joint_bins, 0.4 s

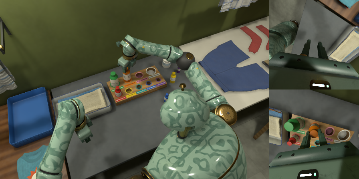R joints 134 17 -85 63 -128 121 -6, 714 -111 131, 20 3 -98, 20 -98 1, 26. L joints 154 58 -88 110 -120 151 83, 480 285 191, 1 0 -100, 100 -6 1, 25. Torso joints 58. Base. Camera 63 326 967, 48 -36 -80, -64 -77 -4

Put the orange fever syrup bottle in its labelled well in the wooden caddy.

125 129 129 132 127 126 131 50 128 128 128 128 128 128 128 59 128 128 128 128
